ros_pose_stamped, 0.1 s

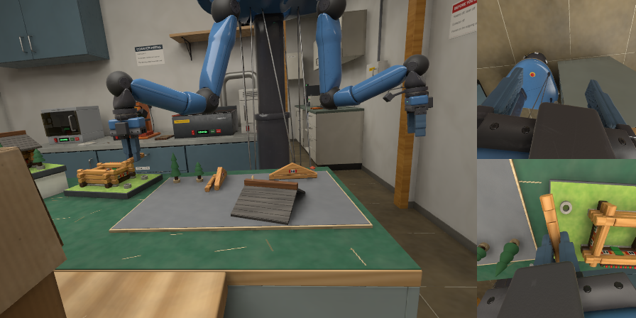R 360 -570 113, 0 0 -100, -16 -99 0, 13. L 352 406 110, 7 5 -100, 88 -47 4, 94. Base. Camera 1175 -316 271, -97 9 -23, 11 99 -7
right_pose: {position: {x: 0.3599, y: -0.5696, z: 0.1129}, orientation: {x: -0.997, y: 0.081, z: -0.001, w: 0.002}}
right_gripper: {position: 0.0128}
left_pose: {position: {x: 0.3517, y: 0.4058, z: 0.1097}, orientation: {x: -0.856, y: -0.515, z: -0.042, w: 0.003}}
left_gripper: {position: 0.0940}
base: {forward: 0.0000, left: 0.0000, turn_left: 0.000}

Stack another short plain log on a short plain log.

right_pose: {position: {x: 0.3301, y: -0.6111, z: 0.1126}, orientation: {x: -0.989, y: 0.151, z: -0.001, w: 0.002}}
right_gripper: {position: 0.0000}
left_pose: {position: {x: 0.3517, y: 0.4055, z: 0.1096}, orientation: {x: -0.856, y: -0.515, z: -0.043, w: 0.003}}
base: {forward: 0.0001, left: -0.0001, turn_left: 0.000}
